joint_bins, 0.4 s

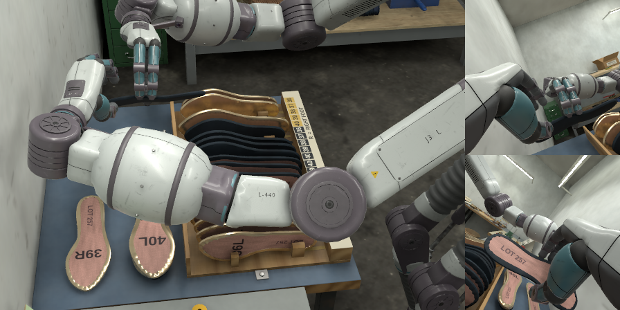R joints 60 27 -21 84 112 -76 -70, 743 -77 181, 6 71 -70, -4 70 71, 59, tips 21 14 153, 29 92 154, 5 96 154. L joints 83 19 -42 56 127 -83 -67, 813 -12 234, -27 -68 -68, -1 71 -70, 35, tips 22 -30 153, 30 -86 155, 6 -86 154. Torso joints 478. Base. Camera 712 1063 993, -10 -75 -66, -99 12 1

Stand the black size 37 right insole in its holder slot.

127 129 129 128 129 128 129 95 128 128 128 128 128 128 128 128 128 128 127 128 127 128 128 128 77 128 128 128 128 128 128 128 128 128 128 128 128 128
